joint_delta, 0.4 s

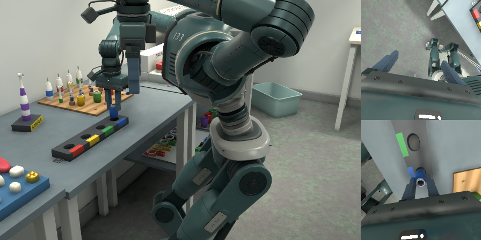R joints 101 47 -110 129 -92 76 21, 336 -159 874, 0 0 -100, 87 -50 0, 27. L joints 31 122 4 126 136 -102 33, 233 345 1138, 0 0 -100, 0 -100 0, 110. Torso joints 345. Base. Camera 199 1117 1381, -7 -91 -40, -100 8 1

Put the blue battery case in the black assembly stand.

R489499493497486493501495 B500500500
